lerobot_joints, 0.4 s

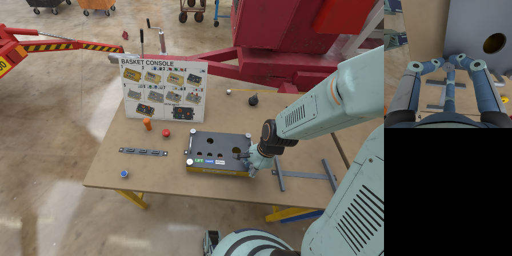R joints 0 16 140 0 19 20, 308 1 76, 0 0 -100, 94 -34 0, 17, tips 0 -16 146, 16 1 145, -11 14 145. Torso joints 310. Base. Camera 41 217 701, 57 5 -82, 10 -100 0
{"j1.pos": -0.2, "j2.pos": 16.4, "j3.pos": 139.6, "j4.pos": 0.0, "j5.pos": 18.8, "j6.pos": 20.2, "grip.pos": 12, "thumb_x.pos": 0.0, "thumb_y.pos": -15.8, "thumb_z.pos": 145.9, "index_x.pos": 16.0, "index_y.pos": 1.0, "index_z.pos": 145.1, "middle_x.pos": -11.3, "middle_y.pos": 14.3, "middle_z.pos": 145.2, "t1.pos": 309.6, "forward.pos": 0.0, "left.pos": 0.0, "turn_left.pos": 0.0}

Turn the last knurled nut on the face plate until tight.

{"j1.pos": -0.2, "j2.pos": 16.2, "j3.pos": 139.6, "j4.pos": 0.0, "j5.pos": 19.0, "j6.pos": 20.6, "grip.pos": 13, "thumb_x.pos": 0.0, "thumb_y.pos": -18.0, "thumb_z.pos": 146.0, "index_x.pos": 18.2, "index_y.pos": 2.5, "index_z.pos": 145.2, "middle_x.pos": -13.3, "middle_y.pos": 15.3, "middle_z.pos": 145.4, "t1.pos": 309.5, "forward.pos": 0.1, "left.pos": 0.2, "turn_left.pos": 0.0}
